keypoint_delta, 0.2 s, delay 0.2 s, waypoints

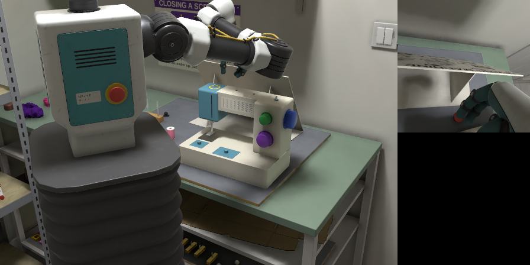R 100 481 1528, -29 95 -8, 92 30 27, 36, tips 15 21 125, 24 72 125, 6 73 125, -10 40 66, -21 39 60. Base. Camera 1570, -1 42 91, 100 2 0

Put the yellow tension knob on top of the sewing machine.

R500501501495498500503501503t500500500i499500501m500500500r501500500l500500501 B578562523
